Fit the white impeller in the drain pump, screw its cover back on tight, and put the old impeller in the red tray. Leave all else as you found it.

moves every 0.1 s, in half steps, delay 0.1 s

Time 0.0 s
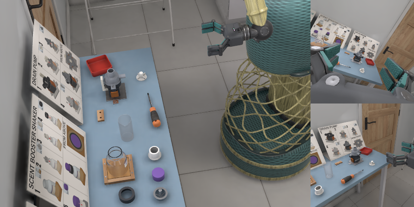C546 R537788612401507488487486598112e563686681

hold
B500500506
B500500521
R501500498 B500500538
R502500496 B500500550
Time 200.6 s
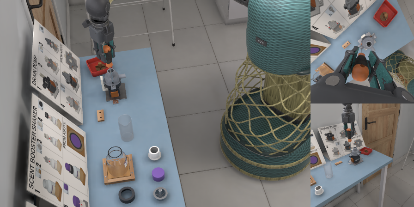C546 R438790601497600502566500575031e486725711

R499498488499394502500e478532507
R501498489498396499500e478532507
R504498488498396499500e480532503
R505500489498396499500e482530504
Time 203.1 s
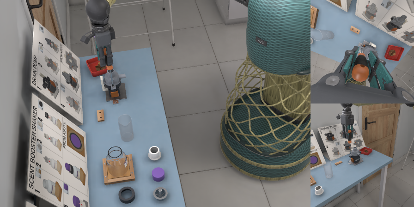C546 R438792598497600498478501598031e479734713

R504504511503604499500e522468491
R504504511503604499500e523466489
R506504510504606500500e525466486
R509504509504608500500e526466484
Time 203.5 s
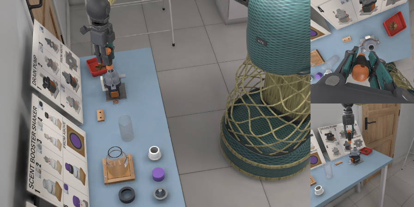C546 R438793600497600500554502584031e484727712

R512504508504608500500e529464483
R512504506504608497500e531464480
R513504505504608497500e532464476
R515504501504608497500e533466474
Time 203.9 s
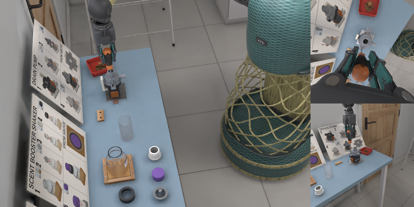C546 R440793602498600502599501517031e490720709

R514504498504612497500e537464472
R513504496503614499500e540464466
R511504492503614499500e543464464
R509504491503612499500e544466457
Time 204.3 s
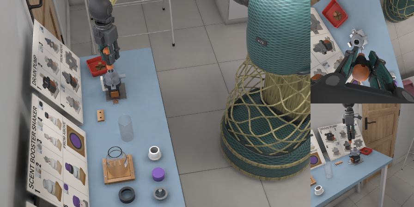C546 R443793602502600502578500437031e498711704

R507504490503612499500e548466455
R505504489503616499500e550468449
R502504487504614500500e550472445
R499504488504614500500e550476440
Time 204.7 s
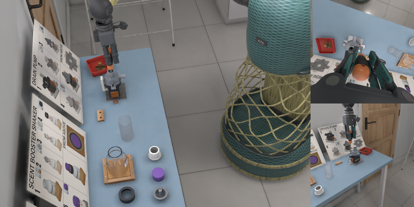C546 R445793599504600498491499400031e510703693

R496504489504614500500e552478437
R494504490504614497500e554484433
R491504491504614497500e553488431
R492504494505614498500e553494431
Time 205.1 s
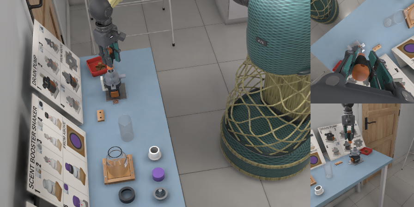C546 R443793597503600496425499434031e519699683

R490504497504614500500e554498429
R491502500504610500500e551502430
R490502502503602499500
R492502503503588499500
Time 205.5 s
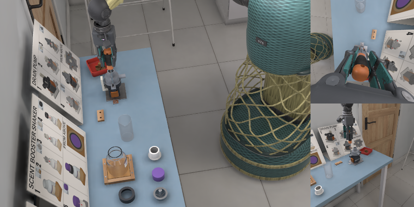C546 R441793596500600496401500514031e530698669

R495502502503568499500
R497502501502548501500
R499502502502530501500
R500502500502514501500e516504477
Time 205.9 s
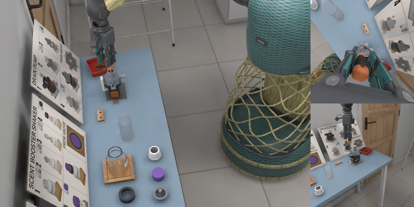C546 R439793596498600496422501563031e536700660

R500502500
hold
hold
hold
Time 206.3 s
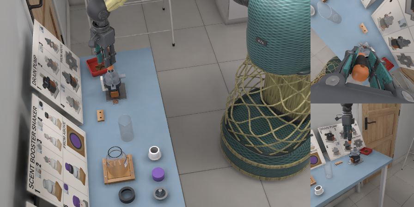C546 R439793596498600497427501568031e538700657

R499494497
R500486496504496500500
R503484495503476499500
R505486494500452500500
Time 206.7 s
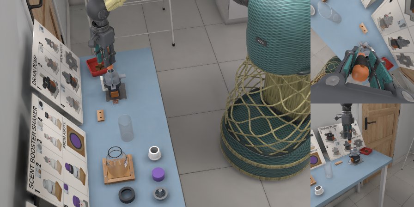C546 R439792596498600498426500567031e538700656

R508490497500424500500
R512496499498400499500
R514500498498392499500e454492569
R513500502498392499500e450496567
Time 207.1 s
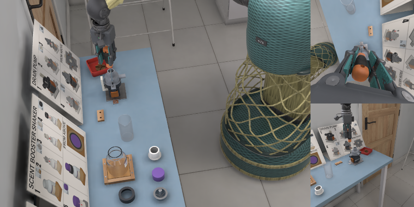C546 R441790595499600498402500518031e533698665

R512498504498390499500e451500565
R512498506500390500500e450504564
R511498510500390500500e450510562
R508498511499392497500e450514560
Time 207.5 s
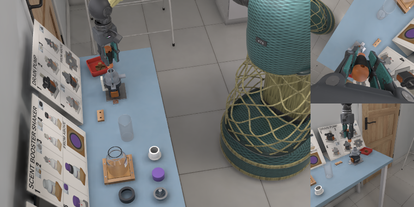C546 R443790596501600498421500439031e523698679

R505500512499390497500e446518558
R503500513500390500500e448522554
R499500511498390499500e449526552
R498498513498390499500e451528549
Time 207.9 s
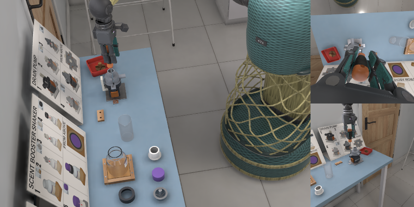C546 R444790599503600500492500400031e512702692

R495500511500390500500e452530545
R493500510500390500500e453534539
R490500506498392499500e458536535
R490500506498390499500e459538533
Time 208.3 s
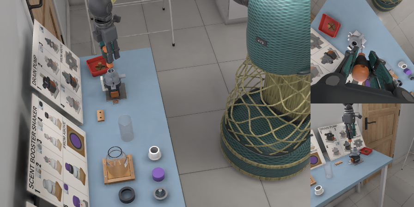C546 R443790601502600502569500428031e501708702

R489500504499390502500e459538528
R487500500499392502500e462538521
R488500496500390500500e465538516
R489498495498390499500e468538515
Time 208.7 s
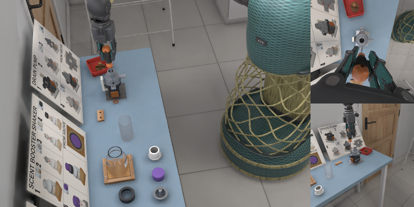C546 R440790602500600503600500503031e492717708

R490498493498392499500e471536512
R493500492500394500500e473536509
R495500488499396502500e474532507
R497500487498396499500e477532506
